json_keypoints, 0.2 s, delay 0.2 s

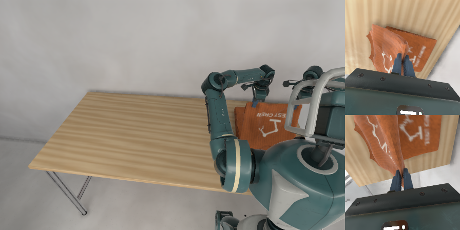R 529 -154 1072, 11 0 -99, 99 1 11, 8. L 526 49 1070, 12 0 -99, 99 0 12, 7. Base. Camera -356 341 1751, 73 13 -67, 15 -99 -4
{"right": {"points": [515.1, -154.1, 1190.9, 515.1, -154.2, 1070.1, 542.5, -153.9, 1073.2]}, "left": {"points": [512.1, 48.4, 1189.5, 539.9, 48.9, 1072.0, 512.8, 49.0, 1068.7]}, "base": [0.0, 0.0, 0.000]}

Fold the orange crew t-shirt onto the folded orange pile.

{"right": {"points": [517.2, -153.3, 1187.5, 519.6, -154.0, 1066.9, 543.7, -153.7, 1069.9]}, "left": {"points": [515.0, 48.3, 1186.2, 541.6, 48.7, 1068.6, 516.9, 48.8, 1065.6]}, "base": [-0.1, -0.1, 0.000]}
